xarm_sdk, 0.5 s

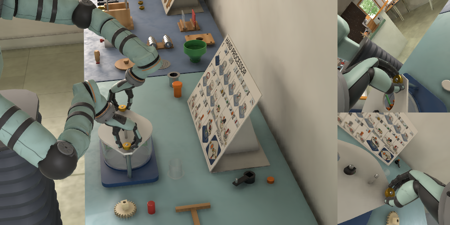R 415 -103 139, -1 1 -100, 98 -21 -1, 23, tips 10 20 105, 20 55 105, 5 56 105. L 412 107 139, 0 0 -100, 98 -21 0, 23, tips 15 -20 105, 20 -55 106, 6 -56 105. Base. Camera 401 -1394 1082, 9 83 -55, 99 -13 -4
right.set_servo_cartesian([415.5, -102.6, 139.4, -179.6, -0.4, 77.7])
right.set_gripper_position(244)
right.move_thumb(10.5, 19.6, 104.8)
right.move_index(20.4, 54.8, 105.4)
right.move_middle(5.0, 55.7, 104.9)
left.set_servo_cartesian([412.5, 106.7, 139.2, 180.0, -0.1, 77.9])
left.set_gripper_position(245)
left.move_thumb(14.7, -19.7, 105.1)
left.move_index(20.5, -55.1, 105.5)
left.move_middle(5.7, -56.1, 105.2)
base.move(0.0, 0.0, 0.0)

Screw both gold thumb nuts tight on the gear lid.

right.set_servo_cartesian([414.5, -103.4, 138.4, -179.1, -0.6, 139.5])
right.set_gripper_position(420)
right.move_thumb(12.2, 12.1, 104.2)
right.move_index(20.3, 64.2, 105.4)
right.move_middle(5.0, 63.9, 104.8)
left.set_servo_cartesian([412.0, 106.5, 138.5, 179.9, -0.3, 138.9])
left.set_gripper_position(411)
left.move_thumb(13.8, -12.5, 104.1)
left.move_index(20.4, -64.1, 105.5)
left.move_middle(5.7, -64.1, 105.2)
base.move(0.2, 0.0, 0.0)
